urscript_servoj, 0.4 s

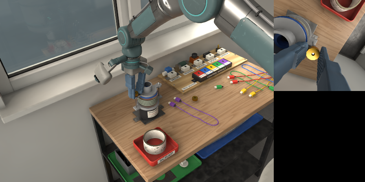R joints -2 58 70 7 52 -11, 712 50 149, -2 9 -100, -15 98 10, 25. Torso joints 258. Camera 25 460 783, 67 -42 -61, -58 -81 -8
servoj([-0.0375, 1.0206, 1.2260, 0.1213, 0.9112, -0.1857])
rq_move(184)
set_torso([0.258])

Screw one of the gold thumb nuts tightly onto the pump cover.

servoj([-0.0404, 0.9952, 1.2792, 0.0935, 0.7941, 0.7879])
rq_move(254)
